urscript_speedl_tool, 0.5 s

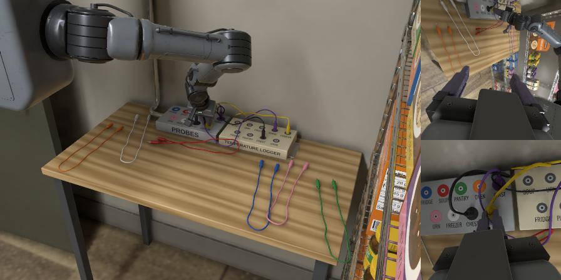R -16 776 1332, 16 86 49, 95 1 -32, 12. L -491 471 1291, 68 68 -26, 48 -69 -55, 94. Base. Camera 844, 0 54 84, 100 0 0

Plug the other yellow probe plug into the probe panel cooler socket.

speedl(in_tool([-0.006, 0.000, 0.007, -0.01, -0.01, -0.01]), a=5) # right
rq_move(255) # right
speedl(in_tool([0.000, 0.000, 0.000, 0.00, 0.00, 0.00]), a=5) # left
rq_move(0) # left
set_base([0.000, 0.000, 0.000])
